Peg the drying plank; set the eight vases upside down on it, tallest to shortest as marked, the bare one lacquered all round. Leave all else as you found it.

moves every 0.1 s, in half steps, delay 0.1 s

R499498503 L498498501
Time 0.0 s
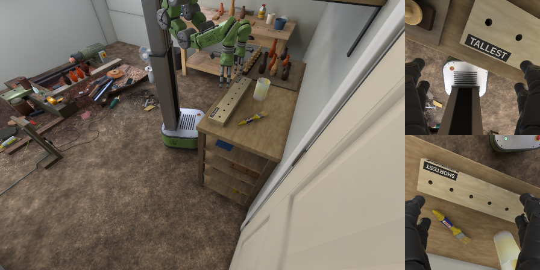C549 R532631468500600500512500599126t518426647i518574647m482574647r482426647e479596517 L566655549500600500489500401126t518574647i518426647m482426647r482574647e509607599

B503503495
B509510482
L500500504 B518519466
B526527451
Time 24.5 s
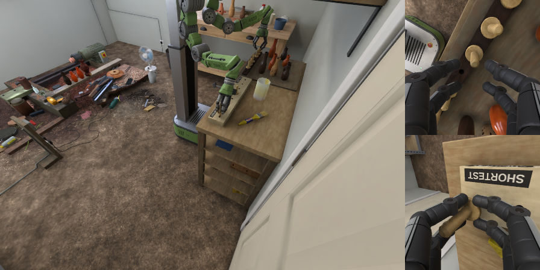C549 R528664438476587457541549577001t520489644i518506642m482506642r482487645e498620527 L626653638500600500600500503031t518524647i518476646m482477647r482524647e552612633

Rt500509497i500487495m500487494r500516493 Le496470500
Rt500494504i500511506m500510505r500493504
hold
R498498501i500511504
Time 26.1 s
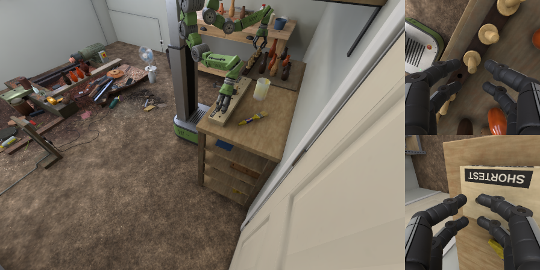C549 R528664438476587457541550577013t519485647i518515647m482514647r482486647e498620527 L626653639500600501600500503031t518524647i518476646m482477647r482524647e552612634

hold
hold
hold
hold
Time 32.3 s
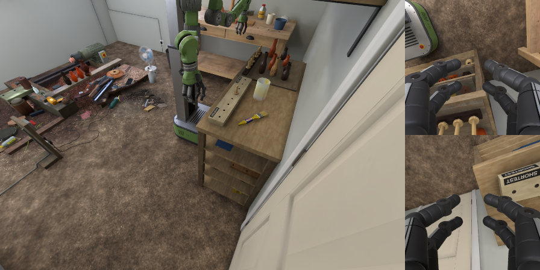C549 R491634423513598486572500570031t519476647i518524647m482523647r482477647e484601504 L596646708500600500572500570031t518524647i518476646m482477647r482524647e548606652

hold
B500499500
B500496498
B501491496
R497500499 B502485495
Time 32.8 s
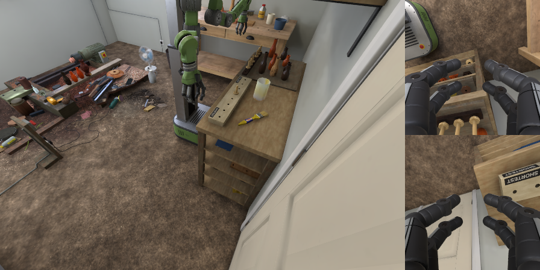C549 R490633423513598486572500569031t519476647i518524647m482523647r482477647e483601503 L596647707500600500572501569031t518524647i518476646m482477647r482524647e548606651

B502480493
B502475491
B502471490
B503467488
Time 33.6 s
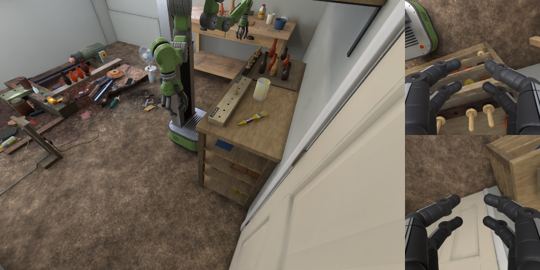C549 R468633399512598485577500564031t519476647i518524647m482523647r482477647e468601481 L592647675500600500576501564031t518524647i518476646m482477647r482524647e541606625

B504447481
B504445480
B504442479
B505440478
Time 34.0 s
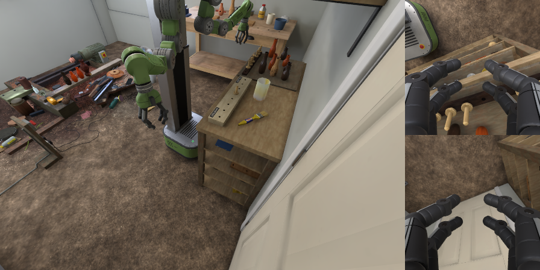C549 R446634379511598484580500560031t519476647i518524647m482523647r482477647e452601462 L587646647500600500580500560031t518524647i518476646m482477647r482524647e533606601

B505438478
B505436477
B505434476
B505433476
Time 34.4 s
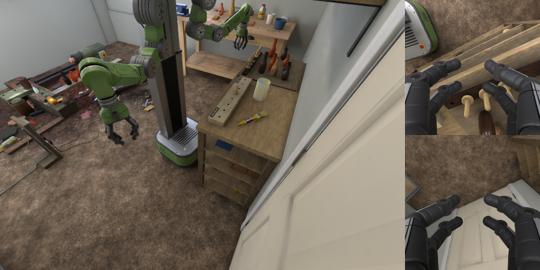C549 R420633357510598484584500554031t519476647i518524647m482523647r482477647e431601440 L579647615500600500584500554031t518524647i518476646m482477647r482524647e522606574

B505433476
B505433475
B505432475
B505433476
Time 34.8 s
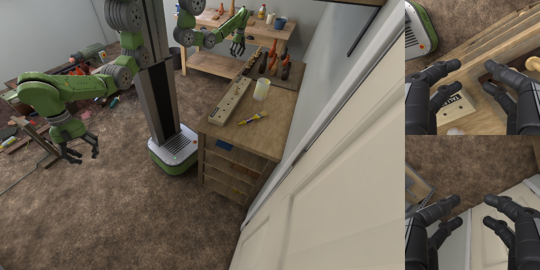C549 R389634336509598483588500547031t519476647i518524647m482523647r482477647e407601418 L567646581500600500588500548031t518524647i518476646m482477647r482524647e508606544

B505434476
B505435476
B505437477
B505439478
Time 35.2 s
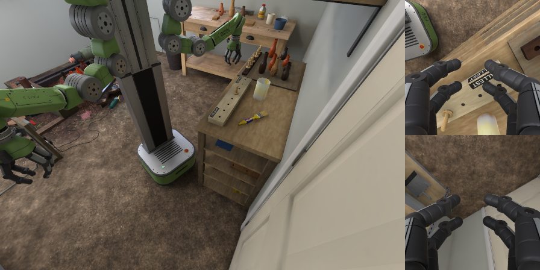C549 R358634317508598482591500541031t519476647i518524647m482523647r482477647e381601398 L553646549500600500591500541031t518524647i518476646m482477647r482524647e491606516

B504440478
B504443479
B504446481
B504449482
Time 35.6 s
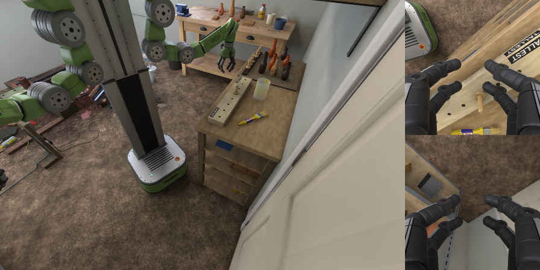C549 R329634303507598482594500535031t519476647i518524647m482523647r482477647e357601382 L539646521500600500594500535031t518524647i518476646m482477647r482524647e475606492

B504453483
B504457484
B504461486
B503464487
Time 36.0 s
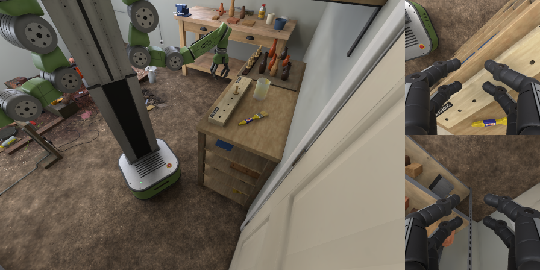C549 R306634293506598482595500530031t519476647i518524647m482523647r482477647e337601369 L527646500500600500595500530031t518524647i518476646m482477647r482524647e461606474

B503468488
B502473490
B502478492
B501483494
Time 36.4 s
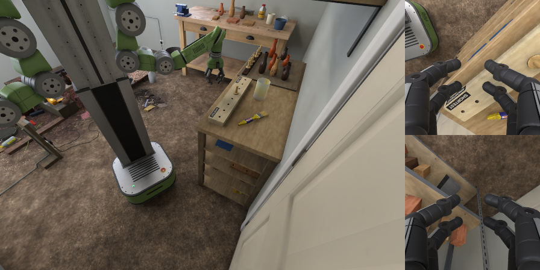C549 R290634287505598481596500527031t519476647i518524647m482523647r482477647e324601362 L518646487500600500596500527031t518524647i518476646m482477647r482524647e451606462

L504502505 B501488496
B501493497
hold
hold
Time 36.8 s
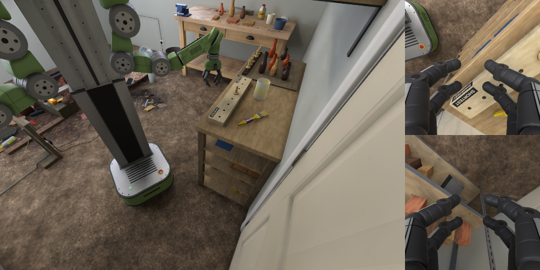C549 R285634285505598481597500525031t519476647i518524647m482523647r482477647e318601359 L515646482500600500597500526031t518524647i518476646m482477647r482524647e447606457

hold
hold
hold
hold
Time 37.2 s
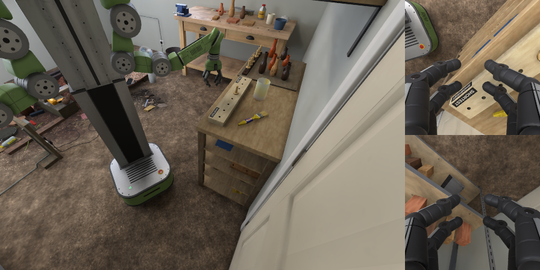C549 R285633286505598481597500525031t519476647i518524647m482523647r482477647e318601359 L516646482500600500597500526031t518524647i518476646m482477647r482524647e447606457

L496498491503504499500t500503500i500497500m500497500r500503500
L496500481506510502500t500509500i500491500m500491500r500509500
L494502468511516505500t500514500i500486500m500486500r500514500
L492500457514522504500t500513500i500487500m500486500r500514500
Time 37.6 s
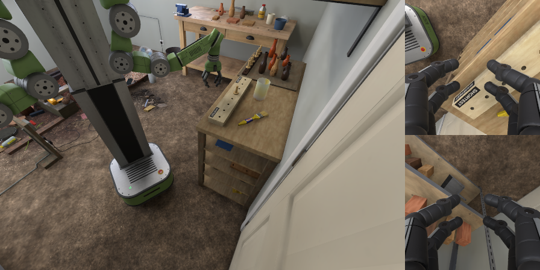C549 R285634286505598481597500525031t519476647i518524647m482523647r482477647e318601359 L515646479499600503598500521042t518529647i518471647m482471647r482529647e446606456

L489500446516526505500m500491500e483508475
L488500440518528505500e485514476
L488502440520530506500i500498500
L488500440519530507500
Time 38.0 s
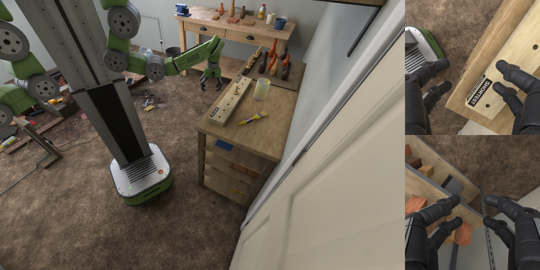C549 R285634286505598481597500525031t519476647i518524647m482523647r482477647e318601359 L513646467498598518600502501063t518540647i518461647m482461647r482540647e442607451

L488502440519530507500e487504480
L488502440517530506500
L488502440517530506500
L488500440518530505500e490500482
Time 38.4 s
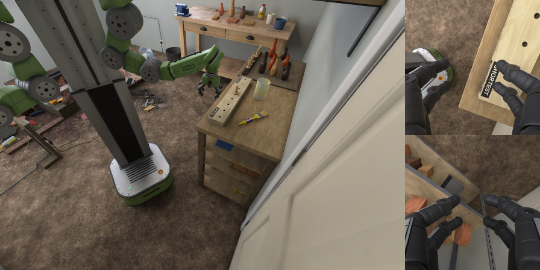C549 R285634285505598481597500525031t519476647i518524647m482523647r482477647e318602359 L510646454499595533597509479063t518540647i518460647m482460647r482540647e438608446

L487502439520530506500e492502483
L487502439519530507500e495498482
L488502440517530506500e497498482
L488504440517530506500e499502483
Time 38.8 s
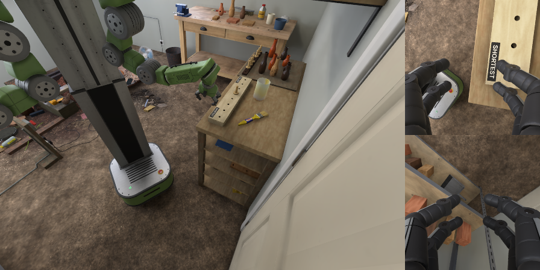C549 R285634285505598481597500525031t519476647i518524647m482523647r482477647e318601359 L508647441504588547589518459064t518540647i518460647m482460647r482540647e436607442

L487502442518530505500e500500481
L487500442518530505500
L487502442519530507500
L487502442519530507500
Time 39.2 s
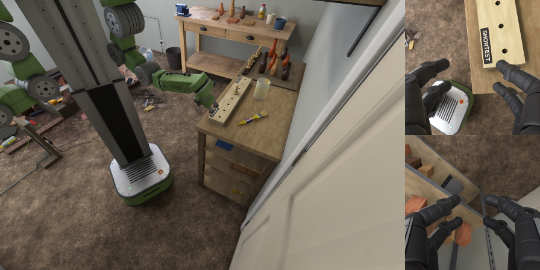C549 R285634286505598481597500525031t519476647i518524647m482523647r482477647e318601359 L505647427513581558577529443064t518540647i518460647m482460647r482540647e436607438

L488502440518530505500
L487502442518530505500
L487502442517530506500
L487502442517530506500
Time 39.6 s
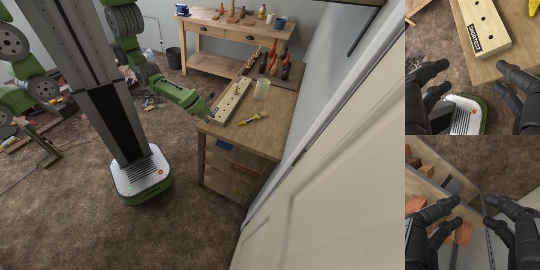C549 R285634285505598481597500525031t519476647i518524647m482523647r482477647e318601359 L503647414523572565561541432064t518540647i518460647m482460647r482540647e437605432

L487502442518530505500
L487502442518530505500
L488502445519530507500
L488500445519530507500
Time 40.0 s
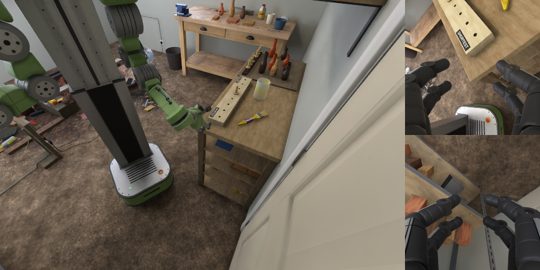C549 R285634285505598481597500525031t519476647i518524647m482523647r482477647e318601359 L500647401536563569542554428064t518540647i518460647m482460647r482540647e437603424

L487502442517530506500
L488504445517530506500
L490508449518530505500
L493512451518530505500
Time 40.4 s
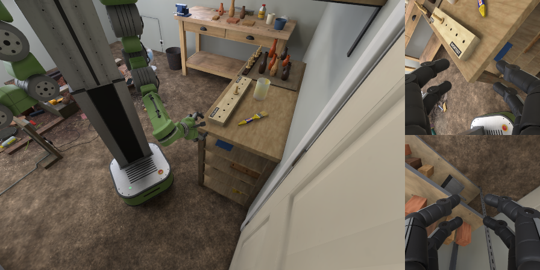C549 R285634285505598481597500525031t519476647i518524647m482523647r482477647e318601359 L498648388549555568523567429064t518540647i518460647m482460647r482540647e436603416

L496518455517530506500
L498524458517530506500
L500530462517530506500
L504536467518532505500
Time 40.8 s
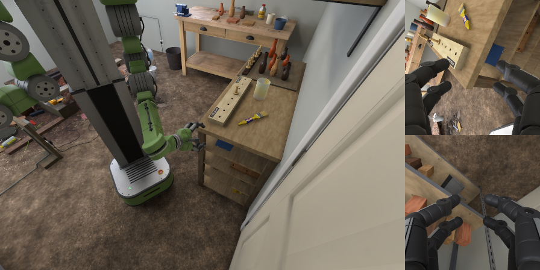C549 R285634285505598481597500525031t519476647i518524647m482523647r482477647e318601359 L497652377561547563505578437064t518540647i518460647m482460647r482540647e435605410

L507542471518532505500
L509546475519532507500
L511546476519530507500
L511548476517530506500
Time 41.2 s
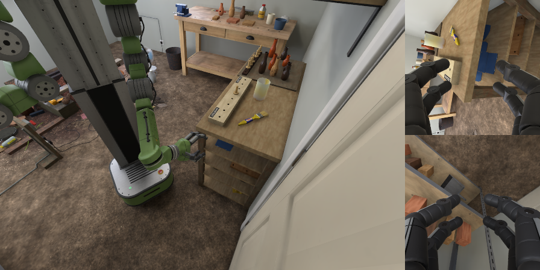C549 R285634285505598481597500525031t519476647i518524647m482523647r482477647e318601359 L499661370573541554488586451064t518540647i518460647m482460647r482540647e433610407

L509548475517532506500
L509548475517532506500
L511546476517532506500
L512546477517530506500
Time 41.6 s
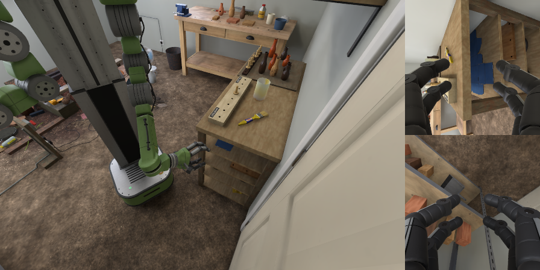C549 R285634285505598481597500525031t519476647i518524647m482523647r482477647e318601359 L501672363582538542474591468064t518540647i518460647m482460647r482540647e433614405

L510544480517528506500
L509536482514526504500e499518502
Re499500497 L506526487510520504500e498522506
L504518493506512502500
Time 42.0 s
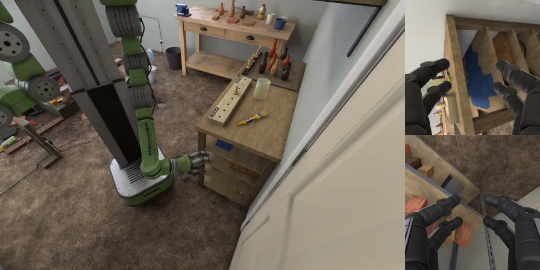C549 R285634285505598481597500525031t519476647i518524647m482523647r482477647e318602359 L503681358588536530467593486064t518540647i518460647m482460647r482540647e433617403

L502508497503506502500
hold
hold
hold
hold
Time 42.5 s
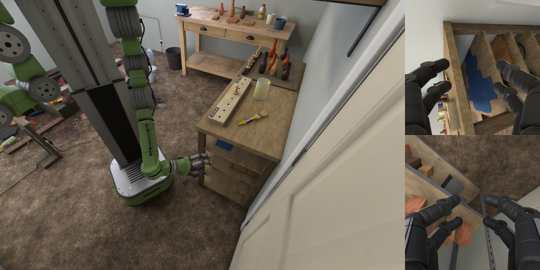C549 R285634285505598481597500525031t519476647i518524647m482523647r482477647e318601359 L504683357589537527465593490064t518540647i518460647m482460647r482540647e432619404

hold
L502498504
hold
L502498504
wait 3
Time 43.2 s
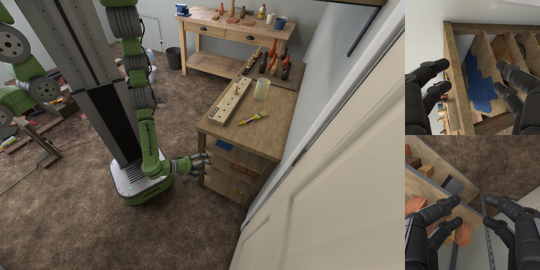C549 R285634285505598481597500525031t519476647i518524647m482523647r482477647e318601359 L504682357589537527465593490064t518540647i518460647m482460647r482540647e433619404

R501500503 L501500503
R501504503e501500498 L501504503e499512502
R501510503 L501512503e499518502
R501516503 L501518503e500522500
R501522503 L499524502e499524497
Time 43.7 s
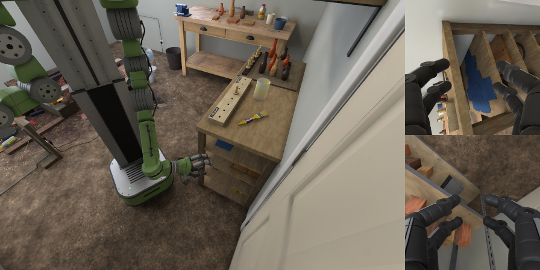C549 R285636285505598481597500526031t519476647i518524647m482523647r482477647e318602359 L504684357589537527465593489064t518540647i518460647m482460647r482540647e432621405

R501528503e499536497 L499530502e499530497
R501534503e499542497 L501536503e499536497
R501540503e499546497 L501542503e500546500
R501546503e499550497 L501546503e500550500
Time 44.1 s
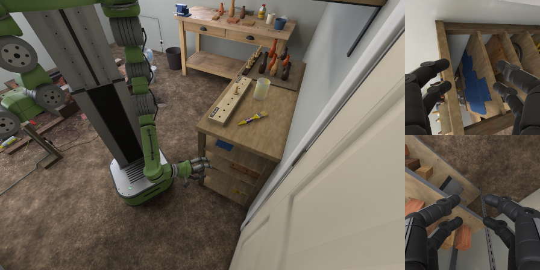C549 R285643285505598481597500525031t519476647i518524647m482523647r482477647e318610359 L504692357589537527465593490064t518540647i518460647m482460647r482540647e432628404

R501552503e501554498 L501552503e499550497
R501556503e500554500 L502556501e503548492
R501554503e502552501 L502556501e503546492
R501546503e500548500 L499548502e499546497
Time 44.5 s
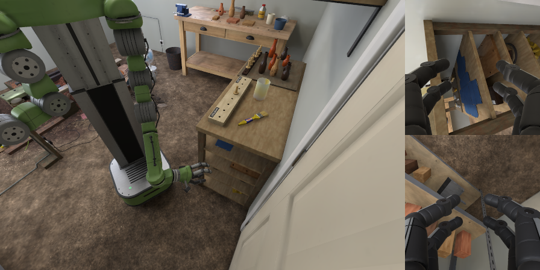C549 R285656285505598481597500526031t519476647i518524647m482523647r482477647e318621359 L504704357589536527465593490064t518540647i518460647m482460647r482540647e433639404

R501542503e501546498 L498544503e500546500
R501540503e501544498 L501542503e500544500
R501542503e501544498 L501544503e501544498
R501542503e501544498 L501542503e501544498
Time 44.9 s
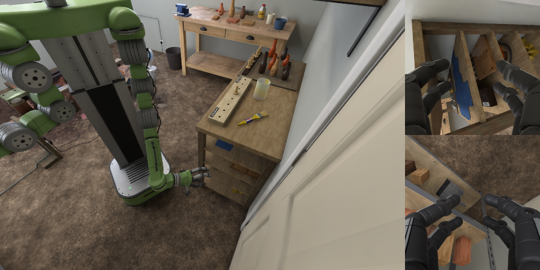C549 R285666285505598481597500525031t519476647i518524647m482523647r482477647e318632359 L504714357589537527465593490064t518540647i518460647m482460647r482540647e433649404

R501542503e500544500 L501542503e501542498
R501538503e501542498 L502540501e501542498
R501540503e501542498 L502542501e501542498
R501540503e499542497 L499540502e500542500
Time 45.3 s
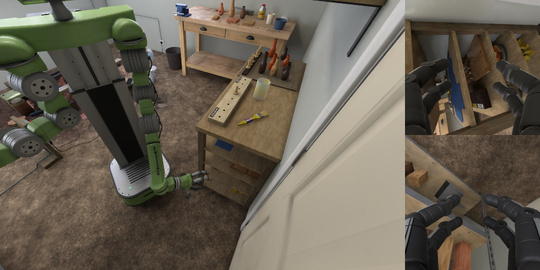C549 R285675286505598481597500525031t519476647i518524647m482523647r482477647e318641359 L504724357589537527465593490064t518540647i518460647m482460647r482540647e433658404

R501542503e501544498 L499542502e498542499
R502540501e499542497 L501542503e500542500
R502542501e501542498 L501544503e501542498
R501538503e500542500 L501540503e500542500
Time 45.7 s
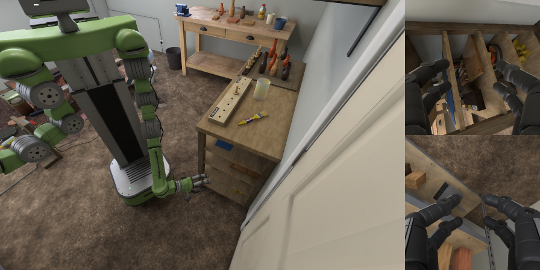C549 R285685285505598481597500525031t519476647i518524647m482523647r482477647e318651359 L504733357589537527465593490064t518540647i518460647m482460647r482540647e433668404

R501538503e498542499 L499538502e500542500
R501540503e498542499 L500540500e499542497
R501542503e500544500 L502544501e500542496
R501540503e498542499 L501542503e500542500
